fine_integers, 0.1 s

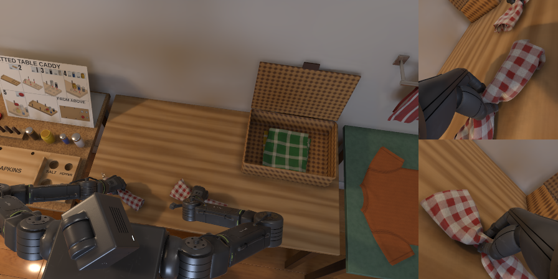R 378 -155 14, 0 0 -100, 99 -11 0, 0, tips 14 29 105, 18 42 105, 3 42 106, -11 39 102, -24 40 92. L 364 164 13, 0 0 -100, -75 66 0, 0, tips 14 -31 104, 18 -43 106, 6 -42 105, -10 -39 102, -23 -40 92. Base. Camera -50 -260 1420, 45 6 -89, 14 -99 1
37817,-15522,1449,23395,20964,17,5,1377,2905,10489,1788,4189,10544,278,4150,10628,-1074,3871,10228,-2352,4016,9208,36429,16393,1344,-12885,28615,-57,0,1361,-3052,10447,1786,-4311,10578,564,-4155,10522,-1047,-3868,10249,-2335,-3978,9172,0,0,0

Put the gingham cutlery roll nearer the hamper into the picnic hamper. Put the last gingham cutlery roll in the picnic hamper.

37834,-15532,1365,23397,20963,17,0,1730,6554,8450,1528,2081,9411,462,3013,9934,-1065,3877,10236,-2351,3985,9197,36437,16384,1336,-12890,28617,-54,0,1763,-6494,8513,1583,-2208,9480,405,-3167,9948,-1048,-3865,10208,-2334,-4043,9163,6,-5,0
